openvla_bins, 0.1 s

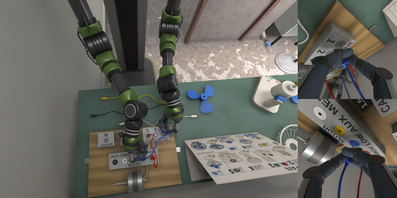R -39 263 638, 22 79 57, 53 -59 61, 0, tips 0 -9 144, 12 -1 144, -12 13 147. L 89 155 687, -19 82 54, 71 49 -51, 0, tips 0 8 143, 12 2 145, -12 -14 147. Base. Camera 776, 6 -34 -94

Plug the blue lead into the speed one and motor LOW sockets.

129 129 129 128 128 128 0 128 128 128 128 128 128 128 128 128 127 130 129 128 128 128 0 128 128 128 128 128 128 128 128 128 128 128 128
